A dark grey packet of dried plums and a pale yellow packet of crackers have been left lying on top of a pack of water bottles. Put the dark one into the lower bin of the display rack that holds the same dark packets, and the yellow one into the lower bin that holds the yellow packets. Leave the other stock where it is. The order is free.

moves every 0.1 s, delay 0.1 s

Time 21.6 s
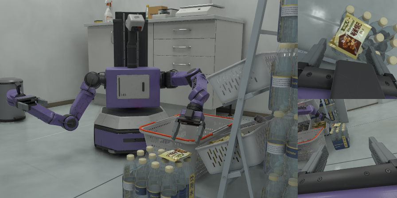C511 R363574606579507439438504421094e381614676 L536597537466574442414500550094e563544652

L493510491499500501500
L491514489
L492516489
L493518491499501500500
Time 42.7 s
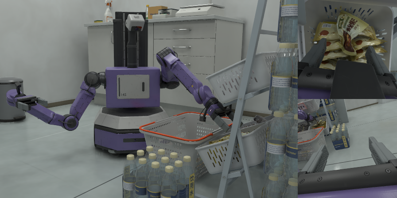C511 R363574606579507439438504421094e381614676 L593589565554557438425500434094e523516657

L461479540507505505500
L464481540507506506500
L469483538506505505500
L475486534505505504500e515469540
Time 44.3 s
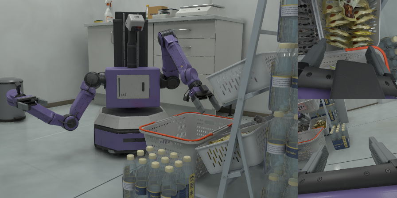C511 R363574606579507439438504421094e381614676 L575577591541568440417500444094e525490686

L556504520495508498500
L559505526495507498500
L558505531496505497500
L557506535495500497500e516505490
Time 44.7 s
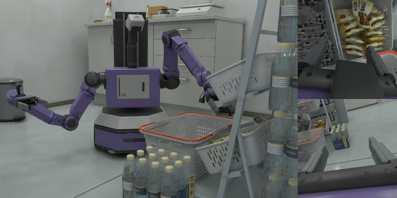C511 R363574606579507439438504421094e381614676 L595579598536564432412499453094e532490684

L556506536494495496500e508509485
L552505530493489495500e496516474
L547504522492484494500
L540504512491483493500
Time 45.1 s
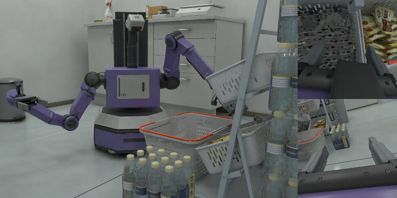C511 R363574606579507439438504421094e381614676 L615581610543557430415500447094e537493680

L534505503492484493500
L527507495494488495500
L521509490496492497500
L513507491498495498500
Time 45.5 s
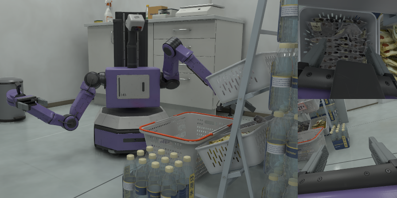C511 R363574606579507439438504421094e381614676 L627583611559547435426500433094e533502667

hold
hold
hold
hold
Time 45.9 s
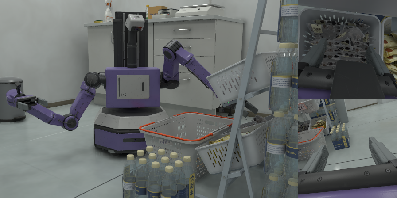C511 R363574606579507439438504421094e381614676 L629584609562546436428500431094e533507664

hold
L505504495499500500486
L510507490499500499500
L514510487499500499500
L514509487499500499500
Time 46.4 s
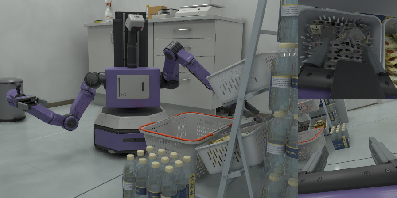C511 R363574606579507439438504421094e381614676 L631586607562545436428500431080e534508662

L512508489
L509506491
L505503495
hold
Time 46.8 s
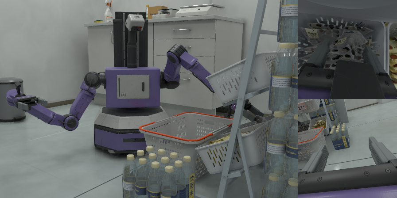C511 R363574606579507439438504421094e381614676 L635589603562544435428500431080e538512659

hold
L500500500500500500460
L500500500500500500460
L500500500500500500460
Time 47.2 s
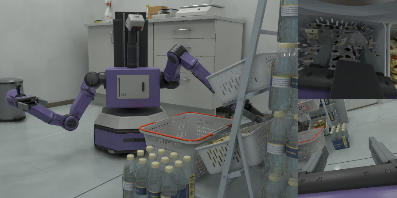C511 R363574606579507439438504421094e381614676 L636589603562544435428500431051e539513659

L500500500500500500490
L500500500500500500490
L500500500500500500490
L500500500500500500490
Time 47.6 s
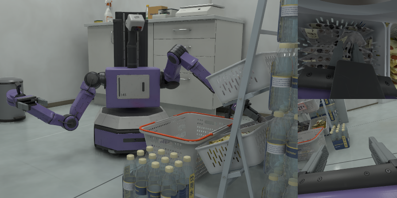C511 R363574606579507439438504421094e381614676 L636589603562544435428500431017e539513659

hold
hold
hold
hold
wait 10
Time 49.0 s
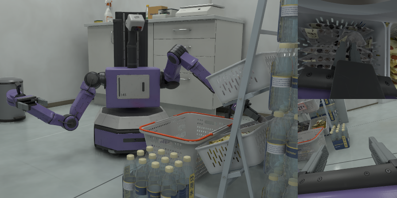C511 R363574606579507439438504421094e381614676 L635589603562544435428500431013e539513659

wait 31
L501500499
L507500499499500499500
L513501498498499499500
L518503498499499499500
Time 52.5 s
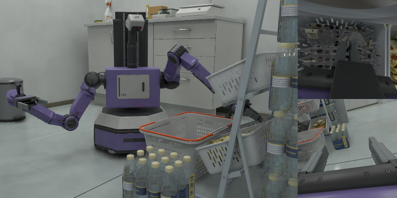C511 R363574606579507439438504421094e381614676 L636589603562544435428500431013e539513659

L520505499500498500500
L520506499501498501500
L519507500502498502500
L516509500503499503500
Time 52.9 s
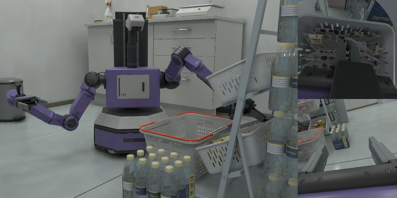C511 R363574606579507439438504421094e381614676 L643590602564543436429500429013e545515658

L512509500504499504500
L507505500
L503502500501500501540
L501500500500500500540
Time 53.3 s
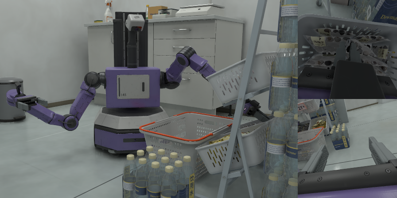C511 R363574606579507439438504421094e381614676 L648593602563548439430500428012e551515659

L500500500500500500530
hold
hold
hold
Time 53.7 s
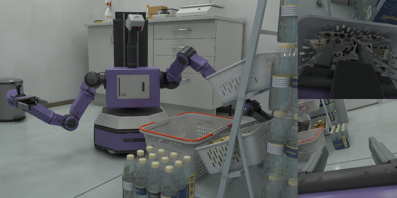C511 R363574606579507439438504421094e381614676 L648593602563548439430500428056e552515659

L500500500
hold
L500500500500500500504
L493496507
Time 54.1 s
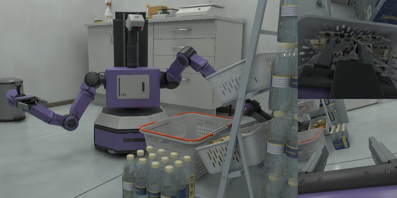C511 R363574606579507439438504421094e381614676 L648593602563548439430500428056e552515660

L482490516499501499516e477491501
L468485525e465483505
L458483530500502500518e459477512
L452482532502503501500e460470521
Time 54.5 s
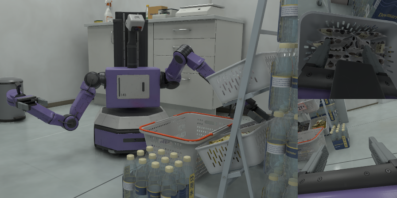C511 R363574606579507439438504421094e381614676 L642591607563548438430500429076e545512660

L448482532503504503500
L446483530505504504500
L446483529506505506500
L449485526507505506500
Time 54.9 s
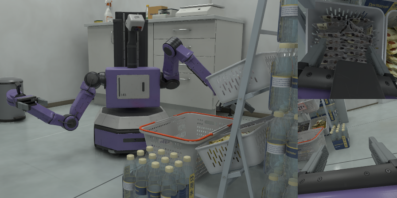C511 R363574606579507439438504421094e381614676 L624584618559551437427500432094e531501669

L454485523507506507500
L462487518507506506500
L470488514506505505500
L480492508505503504500
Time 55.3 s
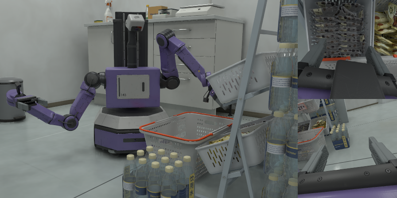C511 R363574606579507439438504421094e381614676 L607579627551560438423500436094e524489688

L490496504
hold
hold
hold
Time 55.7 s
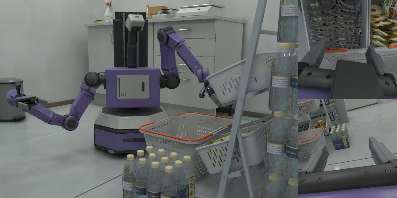C511 R363574606579507439438504421094e381614676 L602577629547564440421500438094e526485698

hold
hold
hold
hold
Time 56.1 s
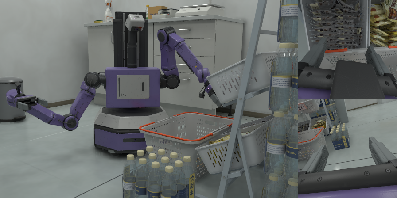C511 R363574606579507439438504421094e381614676 L602577629547564440421500439094e526485698

hold
hold
hold
hold
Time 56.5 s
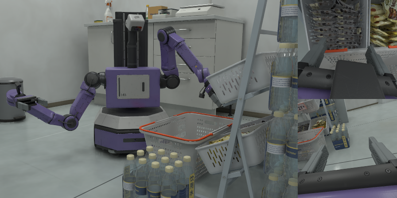C511 R363574606579507439438504421094e381614676 L602577629547564440421500439094e526485698

hold
hold
hold
hold
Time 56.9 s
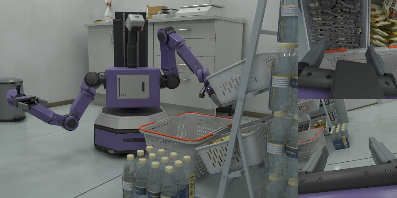C511 R363574606579507439438504421094e381614676 L602577629547564440421500439094e526485698

done
